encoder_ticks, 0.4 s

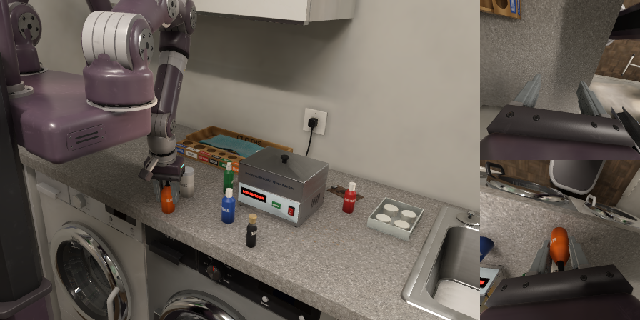R joints -23 66 25 125 -1 -45 -2, 261 -100 45, 16 8 -98, -44 90 0, 34. L joints 17 12 44 92 0 32 73, 403 294 255, 0 0 -100, -100 1 0, 70. Torso joints 963. Base. Camera -423 -793 579, 76 51 -40, 57 -82 5
1782,2793,2328,3466,2042,1531,2023,34,2241,2189,2546,3095,2047,2412,2875,70,963,0,0,2048

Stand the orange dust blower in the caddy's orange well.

1781,2794,2328,3466,2043,1534,2023,30,2241,2189,2546,3095,2047,2412,2875,70,963,0,0,2048
